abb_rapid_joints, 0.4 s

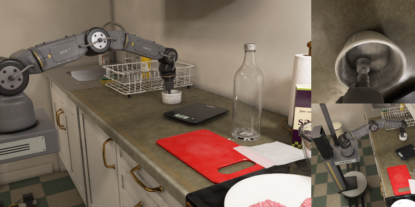R joints -14 70 -11 41 11 67 117, 723 119 927, 6 1 -100, 94 -35 5, 0. Torso joints 539. Base. Camera 43 -1072 1289, 44 86 -27, 89 -46 -3
MoveAbsJ [-14.0,69.7,-11.0,40.7,11.3,67.0,116.6], vmax, fine, tool0;
g_MoveTo 0.0;
Set_torso [538.5];
Set_base [0.0,0.0,0.0];

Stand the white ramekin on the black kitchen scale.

MoveAbsJ [-13.9,70.9,-10.9,40.6,11.4,65.7,116.5], vmax, fine, tool0;
Set_base [0.0,-0.1,0.0];
